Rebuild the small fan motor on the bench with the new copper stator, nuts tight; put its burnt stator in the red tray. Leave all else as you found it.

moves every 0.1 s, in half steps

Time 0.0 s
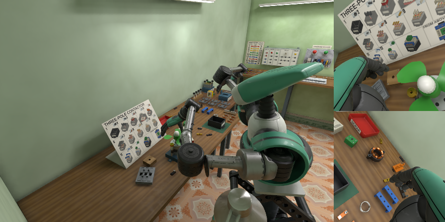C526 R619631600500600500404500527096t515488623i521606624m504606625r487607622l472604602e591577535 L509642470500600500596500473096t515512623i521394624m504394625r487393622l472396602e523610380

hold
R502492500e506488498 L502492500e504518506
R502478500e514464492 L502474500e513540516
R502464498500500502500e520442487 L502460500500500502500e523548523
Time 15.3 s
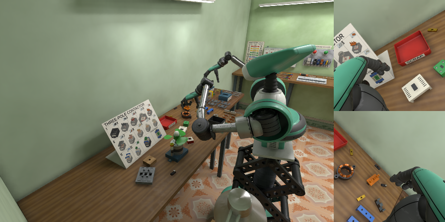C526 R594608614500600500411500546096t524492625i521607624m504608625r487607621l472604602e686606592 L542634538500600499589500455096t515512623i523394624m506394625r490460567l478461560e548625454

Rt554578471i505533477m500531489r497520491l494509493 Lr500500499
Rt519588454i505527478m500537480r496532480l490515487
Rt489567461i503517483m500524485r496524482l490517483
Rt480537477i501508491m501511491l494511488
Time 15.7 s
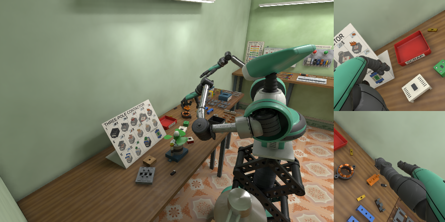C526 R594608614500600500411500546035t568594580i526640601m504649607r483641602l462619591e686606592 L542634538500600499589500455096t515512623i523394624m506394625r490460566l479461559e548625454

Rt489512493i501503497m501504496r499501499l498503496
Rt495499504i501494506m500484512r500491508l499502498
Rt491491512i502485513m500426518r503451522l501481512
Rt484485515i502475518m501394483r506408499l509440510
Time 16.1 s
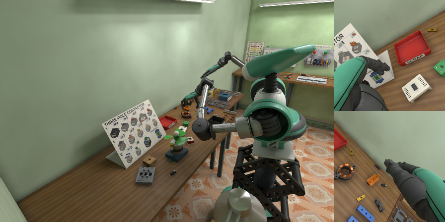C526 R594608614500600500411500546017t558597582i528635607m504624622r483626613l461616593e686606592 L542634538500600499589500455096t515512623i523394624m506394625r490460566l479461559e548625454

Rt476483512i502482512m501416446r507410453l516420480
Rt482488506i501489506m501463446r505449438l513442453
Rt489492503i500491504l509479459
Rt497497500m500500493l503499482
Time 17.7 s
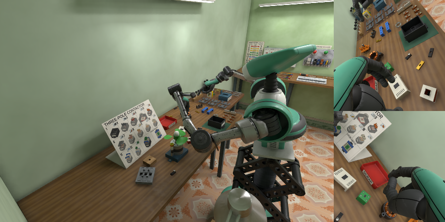C526 R574623564481598499403482514000t533578594i529610622m505540564r490537558l478537555e680612593 L527631509499600499445499416043t515483624i524425626m506425625r490460566l479461559e541623425

R454530388498478514500 L468492441500608498500t501482497i499510498m500509498r500500498l500500499e485440525
R458530395500480512500 L470492445500600498500t500498500i500500499m501500500r500499500l501500500e482418515
R465526409500482510500 L472492449500584500500i500497500r500500501l500500501e486422512
R471522423500486508500 L478494457498572500500m500496501r500500501l500500501e494434514
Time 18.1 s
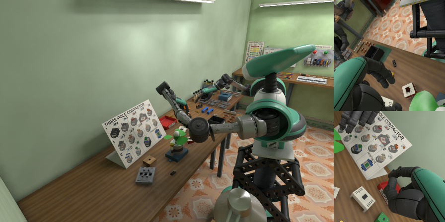C526 R565629543474597496403474500000t533578594i529610622m505540564r490537558l478537555e664626592 L522630499500600500405500468038t515479624i524426625m507426625r490460566l479461560e538610429

R474520431500486508500 L483494463498566500500e496414510
R476518435500486508500 L483494467498564502500e502394506
R476518437500488508500 L481494465500560502500e508386510
R476520435500488508500 L481498465500560500500e519392519
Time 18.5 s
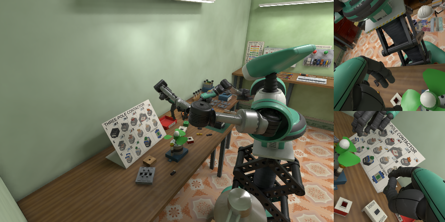C526 R560633529470595494405469491000t533578594i529610622m505540564r490537558l478537555e653634589 L518629492500600500401500513040t515480624i524425625m506426625r490460566l479461560e538590431

R469524423500484510500 L479498461498562500500e527398533
R463528405500480512500 L479496459498568500500e535406537
R458532391500480512500 L483496469498550500500e529438527
R458534389500480512500 L491500484498524500500e515474516
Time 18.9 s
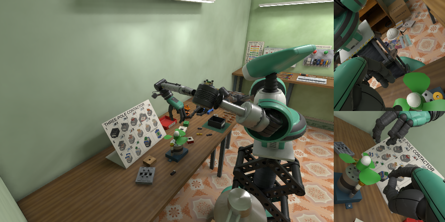C526 R553638512464593490409463480000t533578594i529610622m505540564r490537558l478537555e640643580 L515628485500600500412500548040t515480624i524425625m506426625r490460566l479461560e544572437

R463526403500482512500
R471522425500484508500 L500502498
R484512457500490506500
R493504484
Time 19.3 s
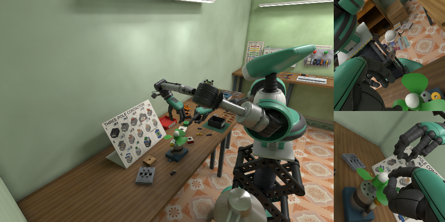C526 R546643496460591487414458470000t533578594i529610622m505540564r490537558l478537555e631648572 L514628484500600500414500551040t515480624i524425625m506426625r490460566l479461560e545571437

hold
R500500502498500500500
hold
hold
hold
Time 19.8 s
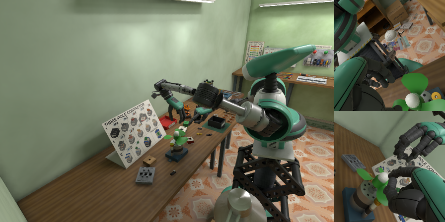C526 R546643496460590486414457471000t533578594i529610622m505540564r490537558l478537555e632648572 L514628484500600499414500551040t515480624i524425625m506426625r490460566l479461560e545571437

hold
L500498498
hold
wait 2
R494518494e500502498 L502522498502500500500
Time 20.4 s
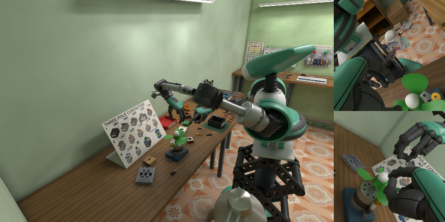C526 R546643496460590486414457471000t533578594i529610622m505540564r490537558l478537555e632648572 L514628484500600499414500551040t515480624i524425625m506426625r490460566l479461560e545571437

R486538488e502508494 L504546498e485526482
R482550487 L504560496
R482550487 L502562496
R482550489502500500500 L502560498e488536488
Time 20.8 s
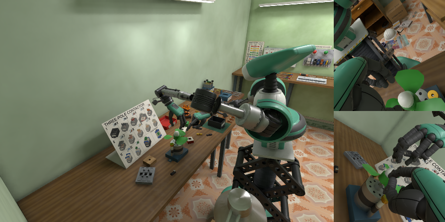C526 R543652494460591486414458471000t533578594i529610622m505540564r490537558l478537555e633650570 L515639484500600500414500551040t515480624i524425625m506426625r490460566l479461560e542577435

R482548491 L502556500
R482544493 L502546500
R484536495 L500532502
R486536494 L502518500
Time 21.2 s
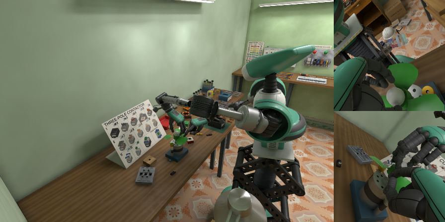C526 R539661492460591487414458470000t533578594i529610622m505540564r490537558l478537555e633653567 L515649484500600500414500551040t515480624i524425625m506426625r490460566l479461560e540583434

R488532494
R492520496
L500498500
hold
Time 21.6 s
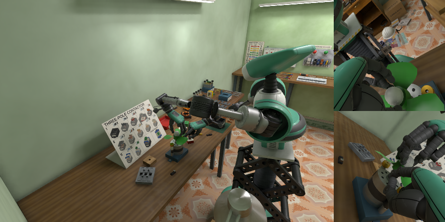C526 R537666491460591487414458470000t533578594i529610622m505540564r490537558l478537555e633655566 L515650484500600500414500551040t515480624i524425625m506426625r490460566l479461560e540583434

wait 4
R500498498
hold
hold
hold
Lt500494500i500505500m500505500
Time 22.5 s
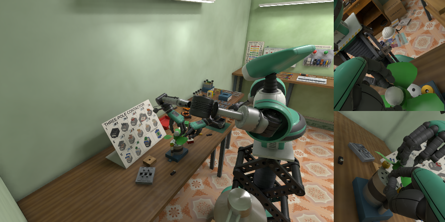C526 R537665491460591487414458470000t533578594i529610622m505540564r490537558l478537555e633655566 L515649484500600500414500551040t515480624i524425625m506426625r490460566l479461560e540583434

hold
Lm500505500
Lt500499500i500505500m500505500
Lt500501500m500505500
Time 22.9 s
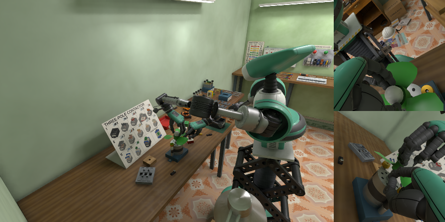C526 R537665491460591487414458470000t533578594i529610622m505540564r490537558l478537555e633655566 L515649484500600500414500551030t515476625i524431625m506432625r490460566l479461560e540583434

Li500505500m500505500
Li500505500m500505500
Li500505500m500501500
Li500503500
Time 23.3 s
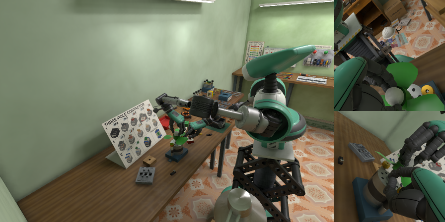C526 R537665491460591487414458470000t533578594i529610622m505540564r490537558l478537555e633655566 L515649484500600500414500551027t515479625i524436626m506437626r490460566l479461560e540583434

Lt501490498i500502499m500503498r500500499l500500499
Lt501482496i499505498m500507497r500500497l501500497
Li499506498
L500498500500474500500t501485497i499507498m500508498r500500497l501499497
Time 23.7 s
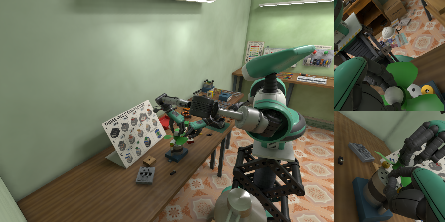C526 R537665491460591487414458470000t533578594i529610622m505540564r490537558l478537555e633655566 L515650484500600500413500550024t515475624i524436625m506437625r490460564l479461557e540583434

L500498500500432500500r500500497l501500497
L500500498502400500500t501484496i499508498m499509497r500500497l500500498
L500500498502388498500t501483495m499509496r500500497l500500498e497518408
L500498498502386498500t502481495i498509497m499510496r500500497l500500498e502524394
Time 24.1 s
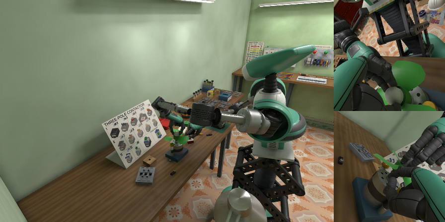C526 R537665491460591487414458470000t533578594i529610622m505540564r490537558l478537555e633655566 L515650484500600500402500482024t515475624i524437625m506437625r490460560l479461554e539585422

L500498500502386498500t502479495i498509497l500499498
L500498500502386500500r500499498l500499498
L500498498502386500500t503480494
L500498498502386500500m500511496r500499498l500499499
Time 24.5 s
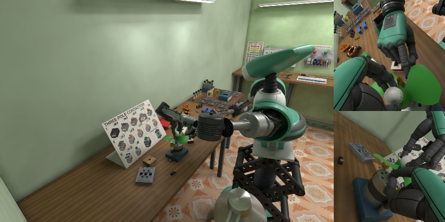C526 R537665491460591487414458471000t533578594i529610622m505540564r490537558l478537555e633655566 L515650484500600500445500417023t515475624i524437625m506437625r491459558l479460552e543588400

L500500498502386498500e543488414
L502500498502394500500
L502498498502406500500r499499499l500499499
L502500498502416500500e527466473
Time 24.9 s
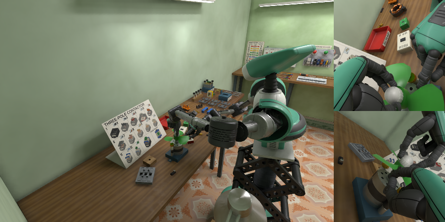C526 R537665491460591487414458470000t533578594i529610622m505540564r490537558l478537555e633655566 L515650484500600500514500401023t515475624i524437625m506437626r490458556l478458551e551584386

L502500498500420500500e518472487
L504500500500422500500e508494492
L504502500500424500500e498512498
L502502498498418500500e486522510
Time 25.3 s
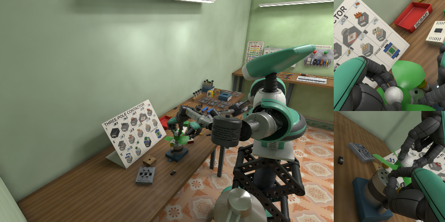C526 R537665491460591487414458470000t533578594i529609622m505540564r490537558l478537555e633654566 L515649484500600501558500419023t515475624i524437625m506437626r490458556l478458551e553582384

L502502500498406500500e475524525
L502500500500396500500
L502500500500390500500
Ri500501499 L502502502498388500500e461470601
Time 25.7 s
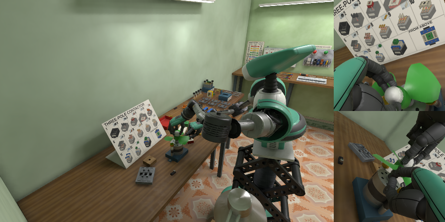C526 R537665491460591487414458471000t533578594i529609622m505540564r490537558l478537555e633655566 L515649483500600501599500486023t516475624i524437625m506437626r490458556l478458551e547584393

L502502502498386500500
L504502502498386500500t501481495i498510497m500511495r500499500e474476613
L502500500498386498500e482486607
L502500500498386498500
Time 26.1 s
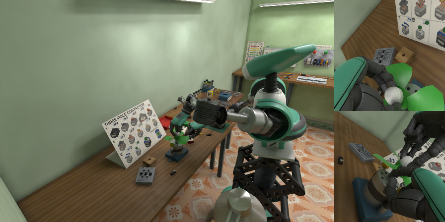C526 R537665491460591487414458471000t533578594i529610621m505540564r490537558l478537555e633654566 L515649483500600501578499563023t515475624i523437625m506437625r490458556l478458551e541579415

L504502502500386498500e495498588
L504502502500386498500e507476588
L502500502498388498500e513474578
Ri500499501 L502500502498412498500e508490556
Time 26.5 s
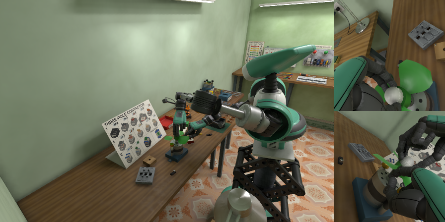C526 R537665491460591487414458471000t533578594i529610621m505540564r490537558l478537555e633654566 L515649483500600500510500600023t515475624i523437625m506437625r490457556l478458551e542576431

L500500502500454500500
hold
hold
hold
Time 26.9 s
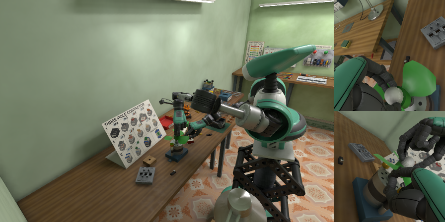C526 R537665491460591487414458470000t533578594i528609622m505540564r490537558l478537555e633655566 L515649483500600501498499600023t515475624i523437625m506437625r490457556l478458551e542576434

Ri500501500 L500500502500504500500t500490498i499505499m500505498
L500500502500514500500t500501500i500501500m500501500
L500500500500544500500i500499500m500499500
L500500500500578500500t500502500i500499500m500499500e505478470
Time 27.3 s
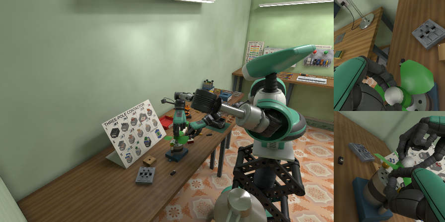C526 R537665491460591487414458470000t533578594i529610622m505540564r490537558l478537555e633655566 L515649484500600501519499598027t516477624i524436626m506436625r490457556l478458551e542576433

L502500500500600500500t500501500i500498500m500498500
L502498500498608502500t500502500i500498500m500497500e510472438
L500498500500612502500t500503500i500493500m500493500r500500503l500502503
L500498500500612502500t499501500i500493499r500501504l500501503e513488412
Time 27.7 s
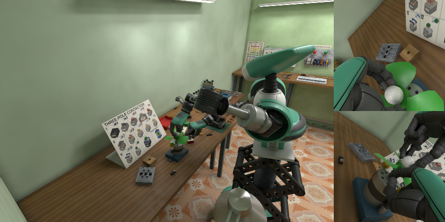C526 R537665491460591487414458470000t533578594i529610622m505540564r490537558l478537555e633655566 L515649484500600501583500556035t516480624i524430626m506431625r490458558l478459552e544571421

R500498500 L500500498500612500500t499499500r500502507l501502506e510514396
L502500498500614500500i500499500l501500504
L500500498500614500500t500499500r500500503l500500503e518556381
L500498498500612502500r500500502l500500502
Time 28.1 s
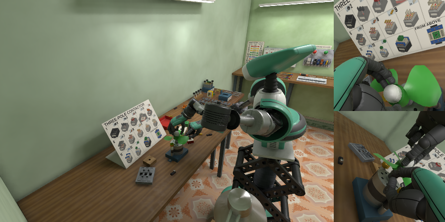C526 R537665491460591487414458470000t533578594i529610622m505540564r490537558l478537555e633654566 L515649484501600500597499478036t515479624i524427625m506428625r490459563l478460557e547576399

L498500498500606502500i500501500r500500502
L498500498500600500500
L498500498500594500500r500500502l500500501
L498498500502588500500
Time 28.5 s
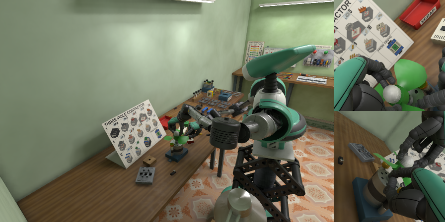C526 R537665491460591487414458470000t533578594i529610622m505540564r490537558l478537555e633655566 L515649484499600499559500419036t515479624i524428625m506428625r490459566l478460559e552585384

L496498500502584498500
L496500500502582498500l501501501e490534500
Re500500498 L498500500502582500500e482546513
L500500500500588500500
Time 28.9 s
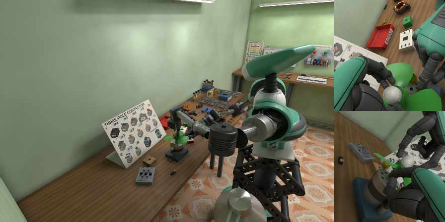C526 R537665491460591487414458470000t533578594i529610622m505540564r490537558l478537555e633655566 L515649484500600500504500400036t515479624i524428625m506428625r490459566l479461560e551591384

L500498500500600500500
L500500502500610500500
L500500502500614500500
L500500502500614500500e461506599
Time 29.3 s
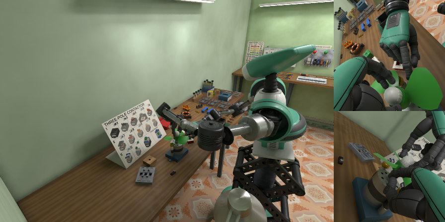C526 R537665491460591487414458470000t533578594i529610622m505540564r490537558l478537555e633655566 L515649484500600500433500426036t515479624i524428625m506428625r490459566l479461560e543596397

L500500500500614502500
L500500500500614502500e476496607
L502500500498614502500e484488607
L500500500496614504500
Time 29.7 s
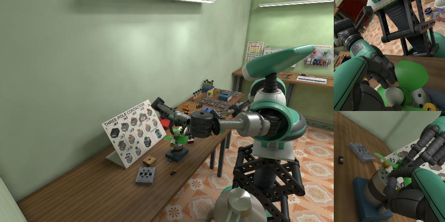C526 R537665491460591487414458470000t533578594i529610622m505540564r490537558l478537555e633655566 L515649484501600502400501497036t515479624i524428625m506428625r490459566l479461560e538595418

L500498500496614504500e499486586
L500500498496598502500e504480564
L498498498496556502500
hold
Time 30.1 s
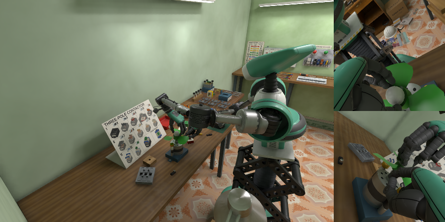C526 R537665491460591487414458470000t533578594i529610622m505540564r490537558l478537555e633654566 L515649484501600501413500550036t515479624i524428625m506428625r490459566l479461560e538592431

hold
L500498498500500502500
L500498500
hold
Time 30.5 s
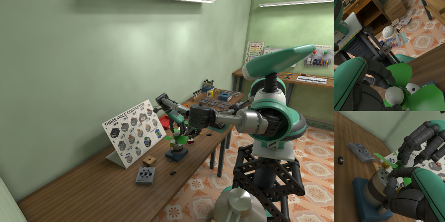C526 R537665491460591487414458470000t533578594i529610622m505540564r490537558l478537555e633654566 L515649484500600501414500550036t515479624i524428625m506428625r490459566l479461560e538592431

Lt500495500i500505500m500505500
hold
Lt500495500i500505500m500505500
Lt500495500i500505500m500505500
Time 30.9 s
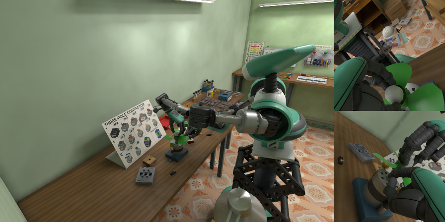C526 R537665491460591487414458470000t533578594i529610622m505540564r490537558l478537555e633654566 L515649484500600500414500550026t515474625i524433626m506433625r490459566l479461560e538592431

Lt500501500i500501500m500505500
Lt500501500m500503500
Lt501492498i499503499m500502499r500500499l500500499
Lt501484496i499507498m500503498r500500497l500500497
Lm500504498l501500497
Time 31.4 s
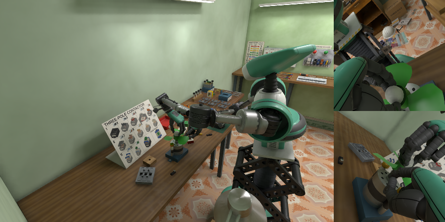C526 R537665491460591487414458470000t533578594i529610622m505540564r490537558l478537555e633654566 L515649484500600500414500550024t515474624i523434625m506435625r490459565l479461559e538592431

Lm500505498r500500497
L502500500500484500500i499507498r500500497l501499497
L500500500500442500500
L500498498500406500500t502487497m500506498r500500497l500500498e498506442
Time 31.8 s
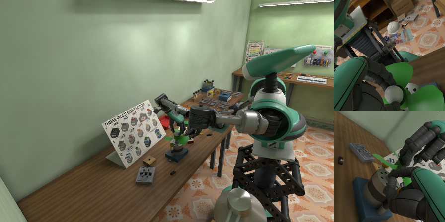C526 R537665491460591487414458470000t533578594i528610622m505540564r490537558l478537555e633654566 L515649484499600500406499535023t514473624i524434625m506435625r490460562l479460555e538593429

L500498498502390498500t503486496i499508498r500500497l500500498
L500498498502386498500t503484496m499507497l500500498e509500404
L500498498502386498500t503482495i499509498m499508497r500499497l500499498
Ri501501499 L502498498502386498500e524494393
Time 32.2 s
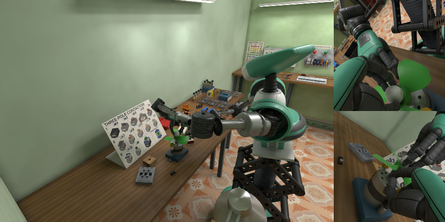C526 R537665491460591487414458470000t533578594i528610622m505540564r490537558l478537555e633655566 L515649484500600500409499458023t514473624i524434625m506436625r490459558l479460553e539593411

L502498500502386500500m500507497l500499499
Ri500500499 L500500500502386500500r500499499l500499499
L500500498502386500500e543492408
L502500498502390500500
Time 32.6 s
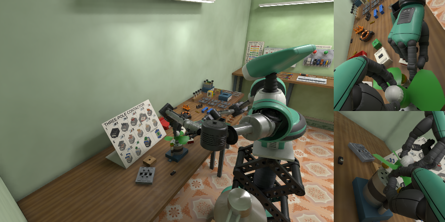C526 R537665491460591487414458470000t533578594i528610621m505540564r490537558l478537555e633655566 L515649483500600499468499405023t514473624i524434626m506436625r490458557l478459551e546592391

L502500500502400500500r499499499
Ri501499501 L502500500502408500500e527480465
Re498498502 L502500500502412500500
L502500500500416500500
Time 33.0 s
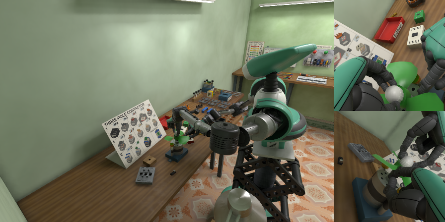C526 R537665491460591487414458470000t533578594i529609622m505540564r490537558l478537555e634654566 L515649483500600500535500406023t514473624i524434626m506436625r490457556l478459551e552589383

Ri500501500 L502502502500416500500e496506502
L500500502500408500500
L500502500500400500500
L500500500498394500500
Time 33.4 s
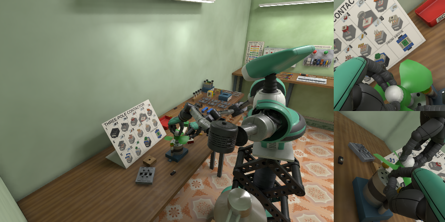C526 R537666491460591487414458470000t533578594i529610622m505540564r490537558l478537555e633655566 L515649484501600501579500439023t514473624i524434626m506436625r490457556l478459551e550588386

Ri500501499 L500502500498390500500e461468589
L500502502498386500500
L500500502498386500500t504483495i498510497
L502502502498386500500e472492609
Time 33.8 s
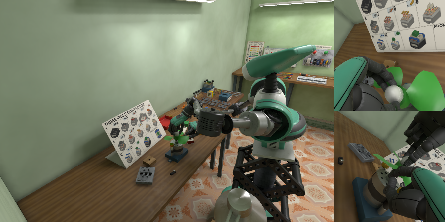C526 R537665491460591487414458471000t533578594i529610621m505540564r490537558l478537555e633654566 L515649484500600502597499523023t514473624i524434625m506436625r490457556l478459551e542584405

Ri501500500 L502502500498386498500e480494603
Re500500500 L502502500498388498500e493478600
Ri500499500 L502502500498388498500e505464596
L502502500498386498500e511466586
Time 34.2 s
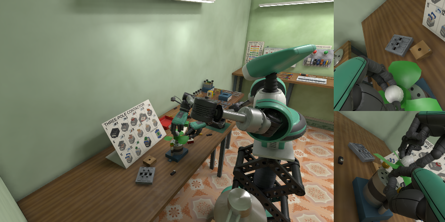C526 R537665491460591487414458471000t533578594i529610621m505540564r490537558l478537555e633654566 L515649483499600501551499586023t515473624i524434625m506436624r490457556l478459551e541579425

L500500502498388498500e515474574
L500500502500422498500
L500500500500466498500
hold
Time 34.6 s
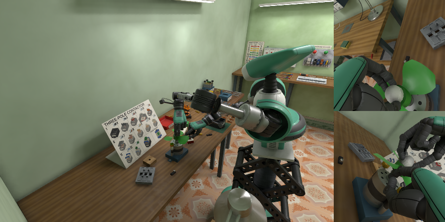C526 R537665491460591487414458471000t533578594i529609621m505540564r490537558l478537555e633655566 L515649484499600500498500600023t515473624i524434625m506436624r490457556l478459551e542576434

hold
hold
L500500500500504500500t501485497i499509498m500505499
L500500500500514500500t500494499i500504499m500502500
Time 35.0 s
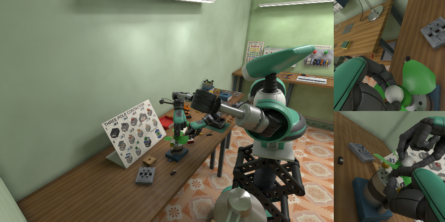C526 R537665491460591487414458470000t533578594i529609621m505540564r490537558l478537555e633655566 L515649484500600500500500600023t515473624i524434626m506436625r490457556l478459551e542576434

L500500500500544500500t500501500i500499500m500499500e506480490
L500500500500578500500
L500500500500600500500t500501500i500498500m500498500
L500500498500610502500t500502500i500498500m500498500e508478436
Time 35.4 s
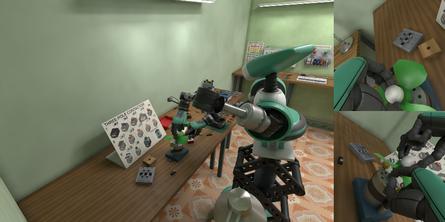C526 R537665491460591487414458470000t533578594i529610621m505540564r490537558l478537555e633654566 L515649484500600501554499584027t516475625i524432626m506434625r490457556l478459551e543572429

L500500498500612502500t500504500i500496500m500495500
L500500500500612502500t500504500
L500498500500612500500t500502500m500496500r500501501l500501501e508520396
L502498500498614500500r500501504l501502503
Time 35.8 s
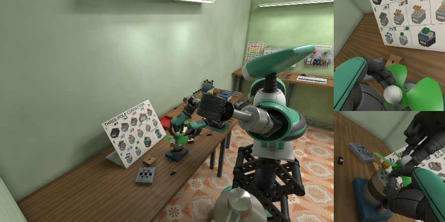C526 R537665491460591487414458470000t533578594i529610621m505540564r490537558l478537555e633654566 L515649484500600501596499529035t515479624i524428626m506430625r490458556l478459551e545572410

L502498498500614502500l501502505e518556385
L500500498500612502500r500501507l500501503
L498500498502606500500l500500502
L498500498502600500500r500501505l500500502
